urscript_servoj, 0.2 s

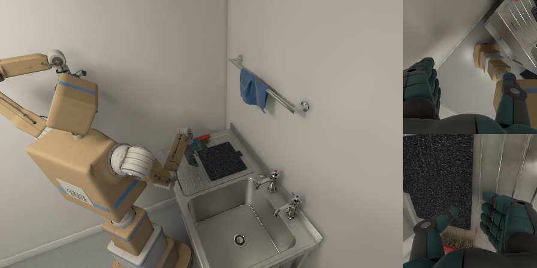R joints 23 -5 82 -17 -94 -129, 566 -206 956, 20 -21 -96, -67 68 -29, 56, tips 0 -42 180, 43 39 183, 14 39 183, -14 39 183, -43 39 183. L joints 25 132 128 -41 86 -56, 281 340 1447, 0 0 -100, 0 -100 0, 156, tips 0 97 180, 43 -93 183, 14 -93 183, -14 -93 183, -43 -93 183. Torso joints 732. Camera -364 -722 2098, 67 35 -66, 41 -91 -7
servoj([0.4088, -0.0892, 1.4297, -0.2961, -1.6372, -2.2523]) # right
rq_move(164) # right
set_thumb([0.000, -0.042, 0.180]) # right
set_index([0.043, 0.039, 0.183]) # right
set_middle([0.014, 0.039, 0.183]) # right
set_ring([-0.014, 0.039, 0.183]) # right
set_little([-0.043, 0.039, 0.183]) # right
servoj([0.4433, 2.3079, 2.2333, -0.7220, 1.5046, -0.9724]) # left
rq_move(0) # left
set_thumb([0.000, 0.097, 0.180]) # left
set_index([0.043, -0.093, 0.183]) # left
set_middle([0.014, -0.093, 0.183]) # left
set_ring([-0.014, -0.093, 0.183]) # left
set_little([-0.043, -0.093, 0.183]) # left
set_torso([0.732])

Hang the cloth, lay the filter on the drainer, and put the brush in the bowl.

servoj([0.4336, -0.0920, 1.5173, -0.2998, -1.7459, -2.2662]) # right
rq_move(141) # right
set_thumb([0.000, -0.049, 0.180]) # right
set_index([0.043, 0.046, 0.183]) # right
set_middle([0.014, 0.046, 0.183]) # right
set_ring([-0.014, 0.046, 0.183]) # right
set_little([-0.043, 0.046, 0.183]) # right
servoj([0.4439, 2.3069, 2.2336, -0.7225, 1.5052, -0.9716]) # left
